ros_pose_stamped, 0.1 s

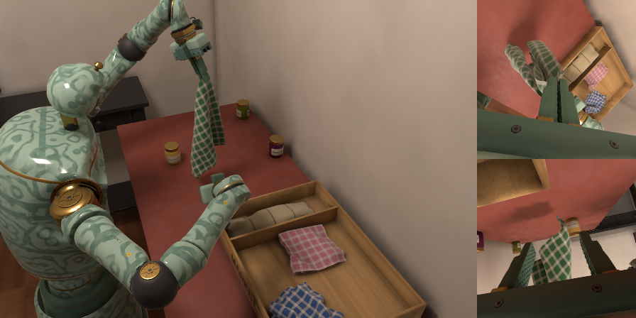R 473 -176 145, -1 81 -59, -100 -1 0, 60. L 520 13 408, 31 -22 -93, 52 -78 35, 2. Base. Camera 239 -1020 906, 28 75 -60, 93 -35 -1
right_pose: {position: {x: 0.4728, y: -0.1760, z: 0.1452}, orientation: {x: -0.632, y: 0.628, z: 0.322, w: 0.320}}
right_gripper: {position: 0.0596}
left_pose: {position: {x: 0.5200, y: 0.0127, z: 0.4080}, orientation: {x: 0.936, y: 0.296, z: 0.116, w: 0.152}}
left_gripper: {position: 0.0019}
base: {forward: 0.0000, left: 0.0000, turn_left: 0.000}

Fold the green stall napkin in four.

right_pose: {position: {x: 0.4727, y: -0.1759, z: 0.1452}, orientation: {x: -0.632, y: 0.628, z: 0.322, w: 0.320}}
left_pose: {position: {x: 0.5199, y: 0.0132, z: 0.4074}, orientation: {x: 0.899, y: 0.393, z: 0.101, w: 0.166}}
left_gripper: {position: 0.0009}
base: {forward: 0.0002, left: 0.0000, turn_left: 0.000}
